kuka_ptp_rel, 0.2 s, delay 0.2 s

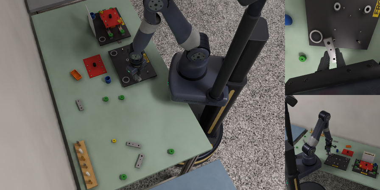R joints -6 40 121 2 19 44, 353 36 888, 1 1 -100, -63 -78 -1, 19. Torso joints 585. Base. Camera 214 857 2134, 6 -49 -87, -99 -12 -1

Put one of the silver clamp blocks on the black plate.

PTP_REL {A1 2.13, A2 1.50, A3 -1.09, A4 1.20, A5 -0.29, A6 1.64}
GRIP(11.2)
